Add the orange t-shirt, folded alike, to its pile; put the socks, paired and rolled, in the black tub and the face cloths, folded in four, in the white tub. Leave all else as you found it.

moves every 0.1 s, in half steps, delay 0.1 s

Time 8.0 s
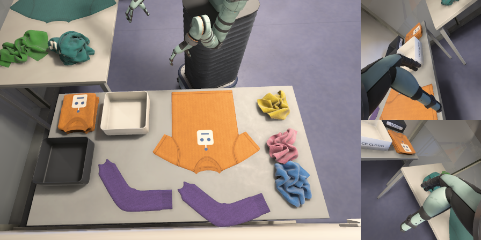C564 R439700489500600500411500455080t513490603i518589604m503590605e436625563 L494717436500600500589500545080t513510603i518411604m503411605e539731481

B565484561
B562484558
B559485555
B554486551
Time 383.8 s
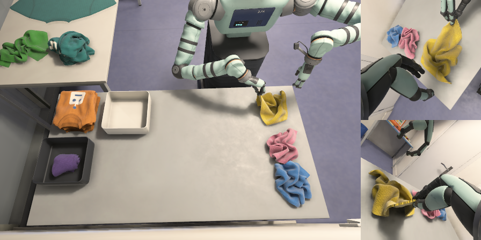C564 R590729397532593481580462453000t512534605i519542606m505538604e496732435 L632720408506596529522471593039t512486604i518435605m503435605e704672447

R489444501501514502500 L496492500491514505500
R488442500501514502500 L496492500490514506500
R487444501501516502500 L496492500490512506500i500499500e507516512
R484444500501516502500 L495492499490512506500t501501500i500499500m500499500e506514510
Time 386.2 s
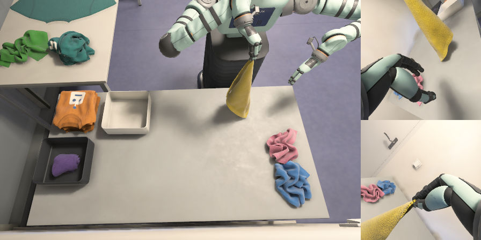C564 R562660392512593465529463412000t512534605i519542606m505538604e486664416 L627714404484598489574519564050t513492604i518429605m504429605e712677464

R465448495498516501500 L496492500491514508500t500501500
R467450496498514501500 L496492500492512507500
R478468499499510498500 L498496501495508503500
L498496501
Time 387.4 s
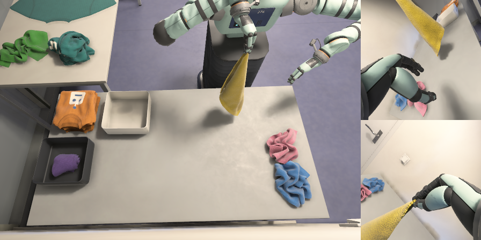C564 R556650390508593463520462409000t512535605i519542605m505538604e482655420 L626713403478596485579526556052t512493604i518429605m504428605e711678466

B505462495
B507452493
B508448492
B507450493
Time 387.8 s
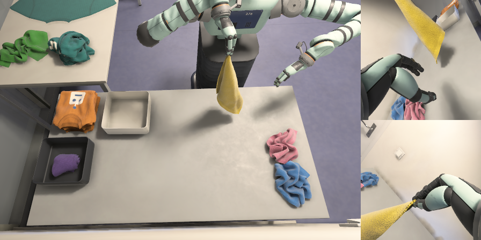C564 R531651387508593463518462409000t512535605i519542605m505538604e460656418 L602713399479597486580526554052t512493604i518429605m504428605e691679459

B505458494
B504472496
B502488498
hold
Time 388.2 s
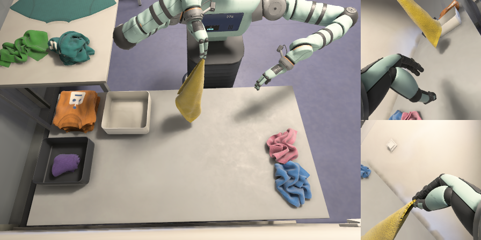C564 R516651385508593463517462409000t512535605i519542605m505538604e447655417 L587713396479597486581525553052t512493604i518429605m504428605e678678456

hold
hold
R492498502500500500500
hold
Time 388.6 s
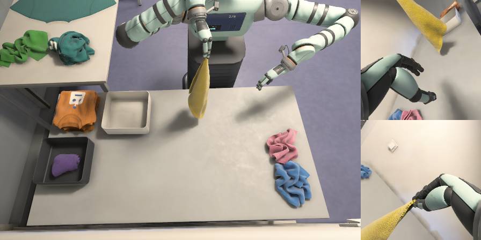C564 R519650385507593463517463409000t512535605i519542605m505538604e447655417 L590713396478597486580526553052t512493604i518429605m504428605e678678456

hold
hold
hold
R501498490505502501500 L484498504494504494500
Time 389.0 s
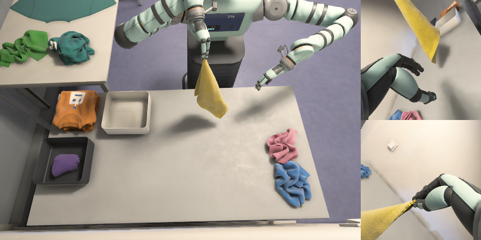C564 R519651385507593463517463409000t512535605i519542605m505538604e447655417 L589713396478597486580526553052t512493604i518429605m504428605e678678456

R499502478512502500500 L466498508488506486500
R499504470513502502500 L458496508486506483500
R499502470513502502500 L458496508486508483500
R500500472513504502500 L459496509485508486500
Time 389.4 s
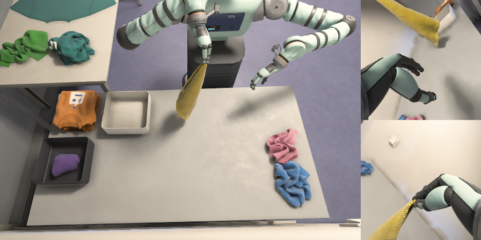C564 R519652380505596471516471406000t512535605i519542605m505538604e449656416 L583713397487597478585522548052t512493604i518429605m504428605e675681449

R501502474513504502500 L459496509485506486500
R499502475513502502500 L462496510484506484500
R498502473513502502500e520508486 L461498508484508484500
R500502472513504502500e523508484 L459498509486508483500e452548444
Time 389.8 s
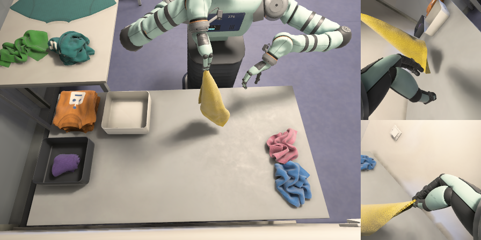C564 R519653374503598481514481403000t512535605i519542605m505538604e452655414 L575713398497594467590517541052t512493604i518429605m504428605e669685438

R500502472513504502500 L459498509487508485500e423616445
R500502472513502502500 L461498508487508485500e395658457
R501502474512502500500 L463498507485506486500e384638470
R501502474512504500500 L462498510484506484500e401582476
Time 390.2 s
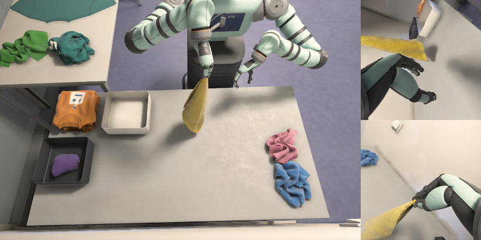C564 R519654366502600493512493401000t512535605i519542605m505538604e458655411 L565713399506590456594509533052t512493604i518429605m504428605e646713425

R499502475511504503500 L460498511483506482500e429528472
R501500474511502503500 L462498510484506484500e448496470
R502502476513502502500 L466498508487508485500e459488473
R501500486 L478498506
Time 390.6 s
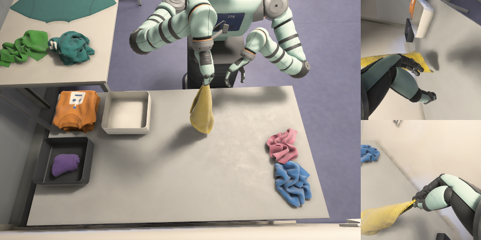C564 R519655361500600502510502401000t512535605i519542605m505538604e462655409 L558713400514583447596502529052t513493604i518429605m504428605e636715421

R501498497 L493498504498502497500
hold
hold
hold
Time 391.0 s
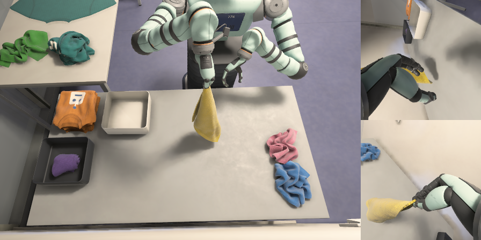C564 R519655360500600504510504401000t512535605i519542605m505538604e464655409 L556713401516582445596500527052t513493604i518429605m504428605e632714418

hold
hold
hold
hold
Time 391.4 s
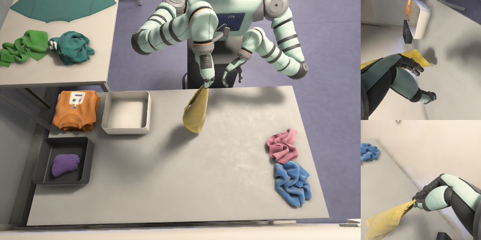C564 R519655360500600503510503401000t512535605i519542605m505538604e464655409 L556713400516582445596500527052t513493604i518429605m504428605e632714418

hold
hold
hold
hold
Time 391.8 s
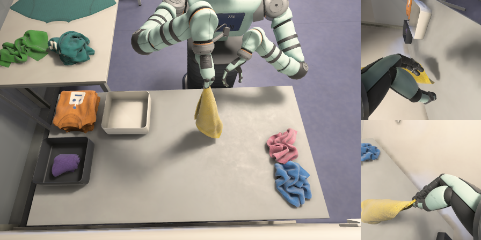C564 R519655360500600503510503401000t512535605i519542605m505538604e464655409 L556713401515582445596500527052t513493604i518429605m504428605e632714418

hold
hold
hold
hold
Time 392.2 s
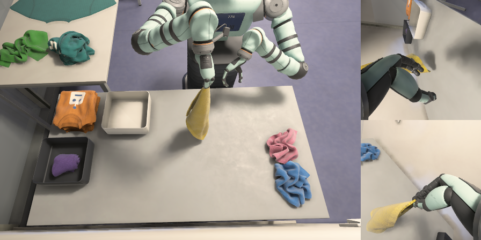C564 R519655360500600503510503401000t512535605i519542605m505538604e464655409 L556713401516582445596500527052t513493604i518429605m504428605e632714418

hold
hold
hold
hold
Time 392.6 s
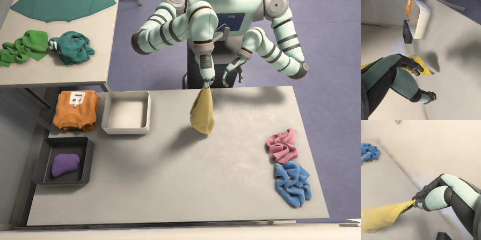C564 R519655360500600503510503401000t512535605i519542605m505538604e464655409 L556713401516582445596500527052t513493604i518429605m504428605e632714418

hold
hold
hold
hold
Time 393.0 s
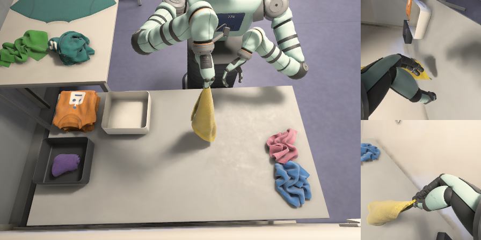C564 R519655360500600503510503401000t512535605i519542605m505538604e464655409 L556713401515582445596500527052t513493604i518429605m504428605e632714418

hold
hold
hold
hold
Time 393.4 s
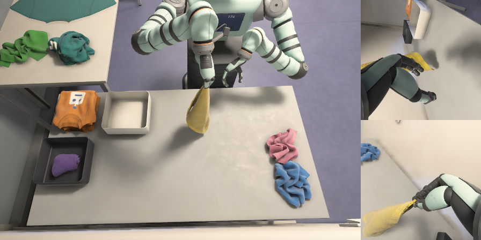C564 R519655360500600503510503401000t512535605i519542605m505538604e464655409 L556713401515582445596500527052t513493604i518429605m504428605e632714418

hold
hold
hold
hold
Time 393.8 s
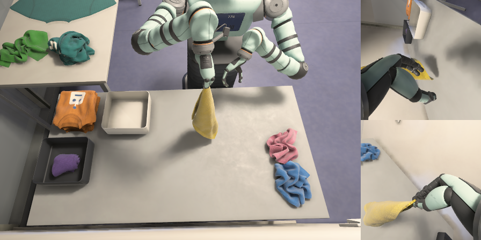C564 R519655360500600503510503401000t512535605i519542605m505538604e464655409 L556713401516582445596500527052t513493604i518429605m504428605e632714418

hold
hold
hold
hold
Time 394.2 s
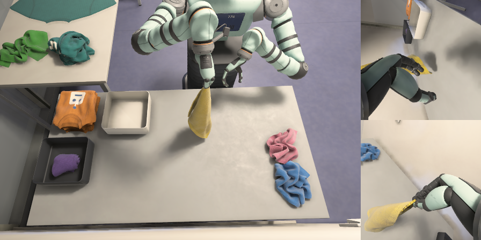C564 R519655360500600503510503401000t512535605i519542605m505538604e464655409 L556713401515582445596500527052t513493604i518429605m504428605e632714418

hold
hold
hold
hold
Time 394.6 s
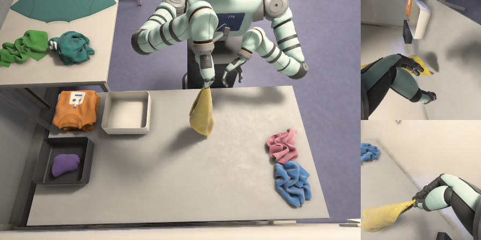C564 R519655360500600503510503401000t512535605i519542605m505538604e464655409 L556713401515582445596500527052t513493604i518429605m504428605e632714418

hold
hold
hold
hold
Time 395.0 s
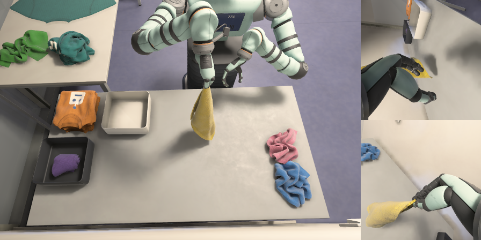C564 R519655360500600503510503401000t512535605i519542605m505538604e464655409 L556713401515582445596500527052t513493604i518429605m504428605e632714418

hold
hold
hold
hold
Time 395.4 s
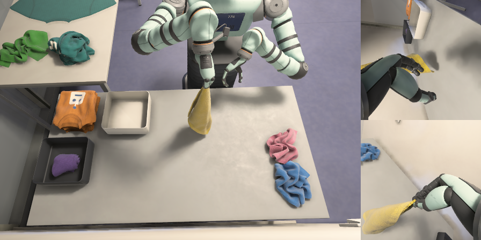C564 R519655360500600503510503401000t512535605i519542605m505538604e464655409 L556713401515582445596500527052t513493604i518429605m504428605e632714418

hold
hold
hold
hold
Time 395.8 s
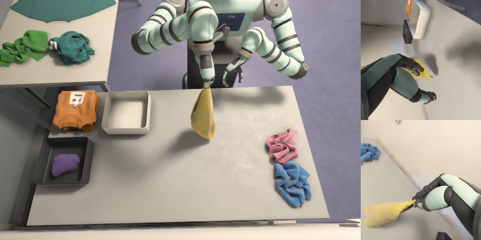C564 R519655360500600503510503401000t512535605i519542605m505538604e464655409 L556713401515582445596500527052t513493604i518429605m504428605e632714418

hold
hold
hold
hold
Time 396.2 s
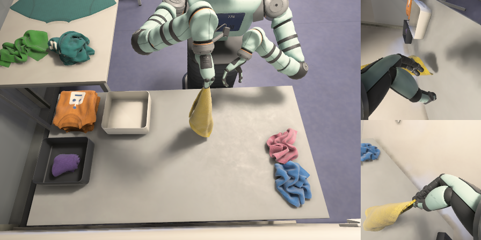C564 R519655360500600503510503401000t512535605i519542605m505538604e464655409 L556713401516582445596500527052t513493604i518429605m504428605e632714418

hold
R489498520500498500500 L509494504505496501500
R478498538497494499500 L521492504509492504500m500501500
R472498544497494499500 L523492503511490503500
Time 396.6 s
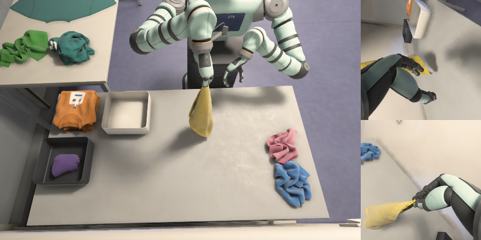C564 R517656363500600502512502401000t512535605i519542605m505538604e459655410 L559713401516584448596500529052t513493604i518429605m504428605e635713418

R472498544500494500500 L523492503511490503500t500498500i500501500
R474498543500494500500 L524492502511492503500t500499500
R475498542497494499500 L524494502513492502500
R475498542497494499500e464512518 L524494502513490502500m500501500
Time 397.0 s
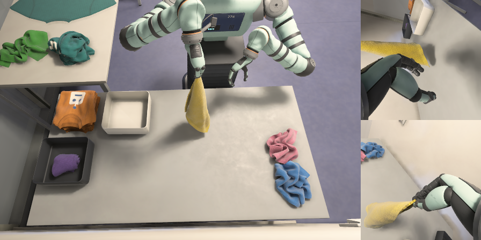C564 R511656372500600500517500401000t512535605i519542605m505538604e450655415 L564712401517589457593499536050t513492604i518429605m504429605e640709419

R473498541500492500500e470508517 L524492502510490501500t500499500
R474498543500492500500e468506521 L524494502510492501500i500501500e519494510
R474498543500494500500e467506523 L524494502513492502500e519496510
R474498543500494500500 L524492502513490502500t500499500m500501500
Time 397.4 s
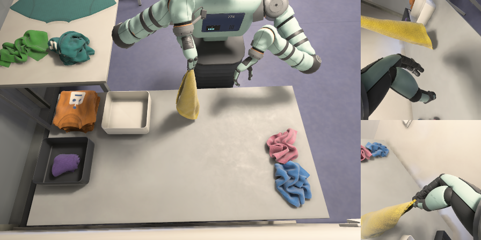C564 R505656381501600499522499402000t512535605i519542605m505538604e442656420 L569711402518592466591497542049t513492604i518430605m504430605e645706421

R475498542499494498500 L524494502511490503500m499500500
R475498542497494499500 L524494502511490503500t500495500i500503500m500502500
R473500541498494501500 L524494502511492503500t500498500i500502500
R474498543500494500500 L524492502511492503500t500495500i500503500
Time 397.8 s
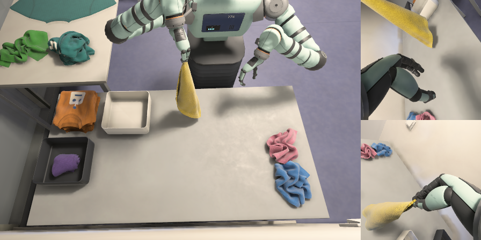C564 R500657390501600497526497404000t512535605i519542605m505538604e434657428 L575711402518595476588495548045t513489604i518432605m503431605e651703424

R474498543500494500500 L524492502513490502500t500499500i500501500
R475498542498492501500e473510529 L524494502513490502500t500501500
R474498540497492499500e476514527 L524494502511492503500t500501500m500501500
R473498541499494498500 L524494502510492501500
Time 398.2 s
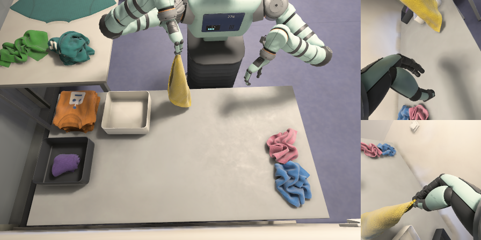C564 R494657399502600495532495405000t512535605i519542605m505538604e428659435 L580710402517597486584492553043t513488604i518433605m504432605e656701427

R474498543500494500500 L524494502510492501500t500499500
R474498543498494501500 L524494502511490503500t500499500m500501500e513496515
R475498542498494501500 L526494501513490502500e513498515
R475500542500494500500 L524494502513492502500i500501500
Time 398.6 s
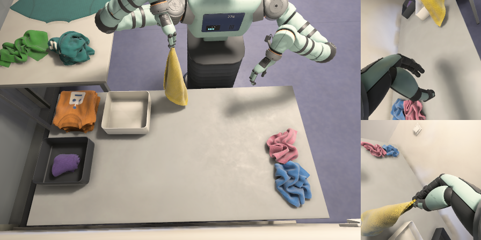C564 R488657408502600494536493407000t512535605i519542605m505538604e421660446 L585709403517599496581489558042t513488604i518433605m504433605e660699430

R474500543500494500500e479516540 L524494502511492503500
R474500543499494498500e484522532 L524494502511490503500m500501500
R473498541499494498500 L526494501512490500500
R473498541498494501500 L526494501512492500500t500495500i500503500m500502500
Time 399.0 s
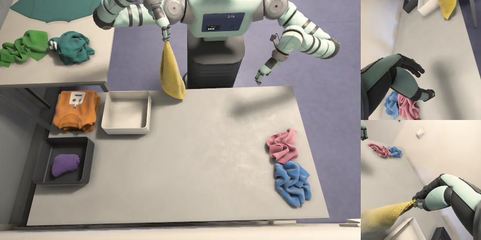C564 R482658417504600493540492409000t512535605i519542605m505538604e417665454 L591708403515599506577485562041t513488604i518434605m504434605e664696434

R477500536498494501500 L523494503511492503500t500499500i500501500m500501500
R495504515501496502500 L514496504
R514508492504498502500
R525510479505500501500 L503498501
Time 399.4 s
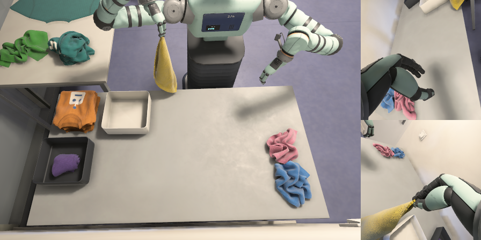C564 R481659420503600493543492410000t512535605i519542605m505538604e416667455 L594708403513599511575483564039t513486604i518435605m504435605e666695437

R526510476505500501500
R525510479e510494473
R524512482501500502500
R525514479503500501500
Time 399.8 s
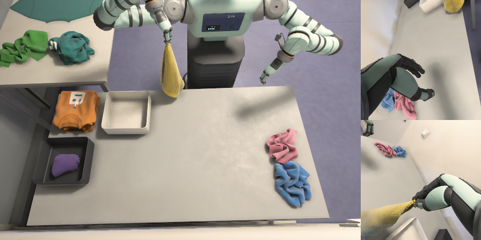C564 R486662414501600496543496410000t512535605i519542605m505538604e418664451 L594708403513598511575483564039t513486604i518435605m504435605e666695437

R525516479503500501500
R525516479503500501500
R527516478503500501500
R527516478503500501500
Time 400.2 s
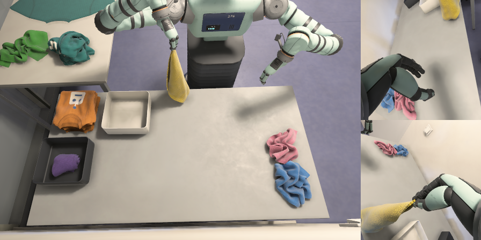C564 R491666410501600499543499410000t512535605i519542605m505538604e420664446 L594708403513598511575483564039t513486604i518435605m504435605e666695437

R527518478503498501500
R527520478501500502500
R526520476501500502500e524520457
R526522476
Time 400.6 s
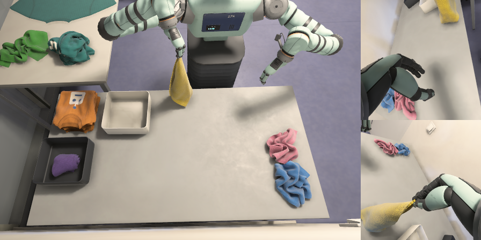C564 R498672403499600501543501410000t512535605i519542605m505538604e426666436 L594708403513598511575483564039t513486604i518435605m504435605e666695437

R526524476503500501500
R527524478
R527526478501500502500
R527528478503500501500
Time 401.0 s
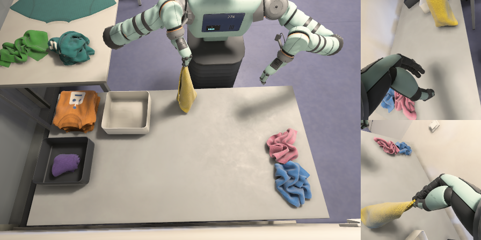C564 R503677398498600503543503410000t512535605i519542605m505538604e429669430 L594708403513598511575483564039t513486604i518435605m504435605e666695437

R527528475
R527530475501500502500e529536467
R527532475501500502500
R528534477503500501500
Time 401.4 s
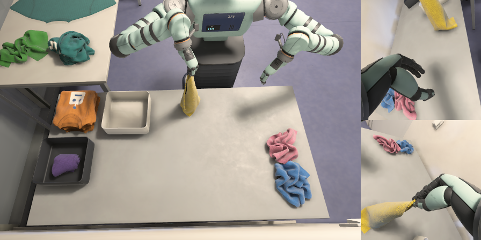C564 R510685392497600505543506410000t512535605i519542605m505538604e437676422 L594708403513599511575483564039t513486604i518435605m504435605e666695437

R528536477
R527536475
R527536475501500502500
R527538475503500501500
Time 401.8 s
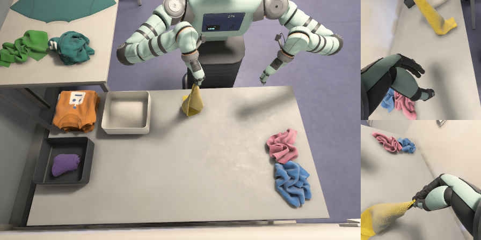C564 R516694386496600507543508410000t512535605i519542605m505538604e443683417 L594708403513598511575483564039t513486604i518435605m504435605e666695437

R526536476e531544482
R515520487500500500500
R505504497
hold
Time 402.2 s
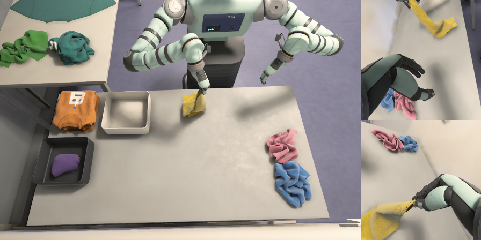C564 R519700382496600508543509410000t512535605i519542605m505538604e447688415 L594708403513599511575483564039t513486604i518435605m504435605e666695437

hold
hold
hold
hold
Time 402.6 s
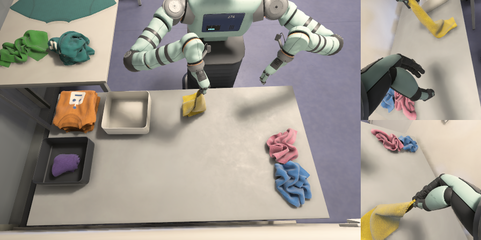C564 R519699382496600508543509410000t512535605i519542605m505538604e447688415 L594708403513599511575483564039t513486604i518435605m504435605e666695437

hold
hold
hold
hold
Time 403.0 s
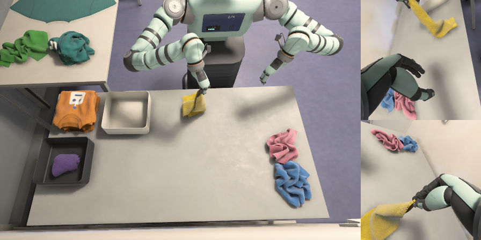C564 R519699382496600508543509410000t512535605i519542605m505538604e447688415 L594708403513599511575483564039t513486604i518435605m504435605e666695437

hold
R508512493
R517528486
R521534481501500502500
R523532480
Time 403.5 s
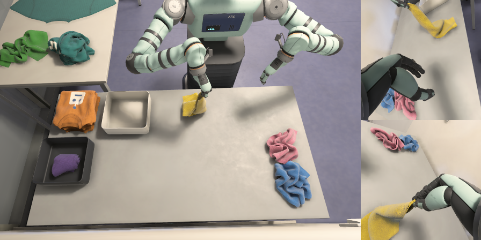C564 R522705379495600509543510410000t512535605i519542605m505538604e450692413 L594708403513599511575483564039t513486604i518435605m504435605e666695437

R521532481502500499500
R520532482502500499500e530538497
R521532481e533538497
R521530481501500502500e532532496
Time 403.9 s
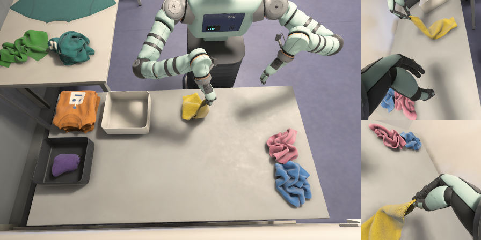C564 R527712374496599510543511410000t512535605i519542605m505537604e456699412 L594708403513599511575483564039t513486604i518435605m504435605e666695437

R522532483
R521532481
R521532481500500500500
R521532481
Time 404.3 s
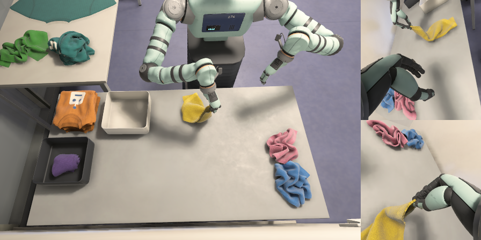C564 R532720369494599511543513411000t512535605i519542605m505537604e462705412 L594708403513599511575483564039t513486604i518435605m504435605e666695437

R521532481500500500500
R521532481
R523532480501500502500
R523532480
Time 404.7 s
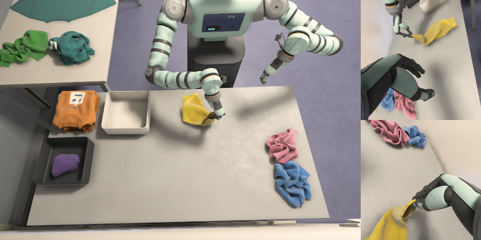C564 R537728365494599513543514411000t512535605i519542606m505537604e469709411 L594708403513599511575483564039t513486604i518435605m504435605e666695437

R523534480500500500500
R524536477502500499500
R526540476503500501500
R527542475
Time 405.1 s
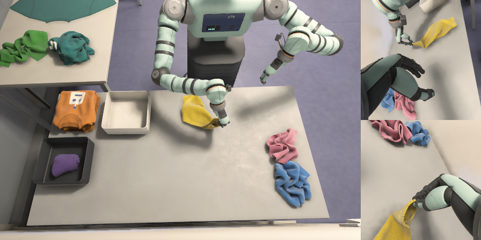C564 R543737359493599515543516411000t512535605i519542606m505537604e476712411 L594708403513599511575483564039t513486604i518435605m504435605e666695437

R526542473501500502500
R526542473
R527540475502500499500
R526536476502500499500
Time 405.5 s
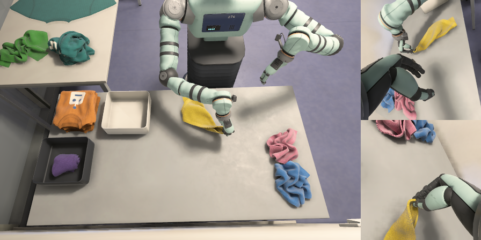C564 R549747353492598517542518411000t512535605i519542606m505537604e484713411 L594708403513599511575483564039t513486604i518435605m504435605e666695437

R525532479501500502500
R521526481501500502500
R516516484
R512508489500500500500t503520491
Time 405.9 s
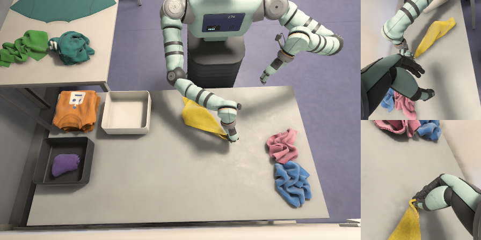C564 R554754348491598518542520412000t512535605i519542606m505537604e493711410 L594708403513599511575483564039t513486604i518435605m504435605e666695437

R509502492t502514494i498490496m499499499
R506498494500500500500t501507497i499496498m499503500
R504496495t501495500i499507500m499510501
R504494495t501500500i500503500m499507501
